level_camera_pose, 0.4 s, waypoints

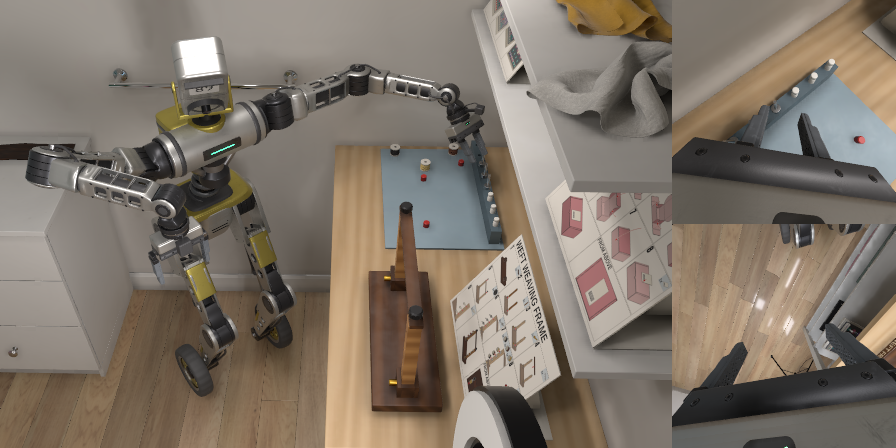R -365 1165 1098, 0 100 0, 79 0 61, 110. L 439 1257 1660, 47 76 -44, -78 12 -62, 42. Base. Camera 1437, 0 68 73, 100 0 0
R409791525500600500579500561110 L610814665547576456422512438042 B500500500

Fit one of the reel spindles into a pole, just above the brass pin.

L618823676557574465447500415042
